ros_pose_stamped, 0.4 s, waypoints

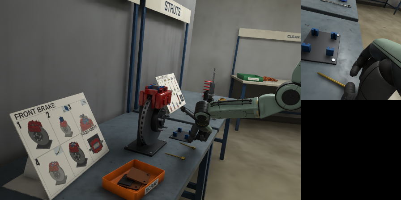R 609 15 761, 35 2 -94, 7 -100 0, 7, tips 23 37 127, 24 73 130, 8 53 88, -14 49 79. Base. Camera -88 1060 1241, 69 -69 -22, -69 -71 9
pose: {position: {x: 0.6089, y: 0.0152, z: 0.7610}, orientation: {x: -0.983, y: -0.037, z: -0.177, w: 0.005}}
gripper: {position: 0.0069}
thumb: {thumb_x: 0.0225, thumb_y: 0.0370, thumb_z: 0.1275}
index: {index_x: 0.0241, index_y: 0.0731, index_z: 0.1299}
middle: {middle_x: 0.0079, middle_y: 0.0527, middle_z: 0.0882}
ring: {ring_x: -0.0135, ring_y: 0.0487, ring_z: 0.0788}
base: {forward: 0.0000, left: 0.0000, turn_left: 0.000}

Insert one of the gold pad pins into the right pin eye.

pose: {position: {x: 0.6238, y: 0.0114, z: 0.7168}, orientation: {x: -0.985, y: 0.004, z: -0.170, w: -0.002}}
gripper: {position: 0.0080}
thumb: {thumb_x: 0.0224, thumb_y: 0.0369, thumb_z: 0.1283}
index: {index_x: 0.0233, index_y: 0.0759, index_z: 0.1309}
middle: {middle_x: 0.0079, middle_y: 0.0528, middle_z: 0.0896}
ring: {ring_x: -0.0135, ring_y: 0.0488, ring_z: 0.0800}
base: {forward: -0.0003, left: 0.0000, turn_left: 0.000}
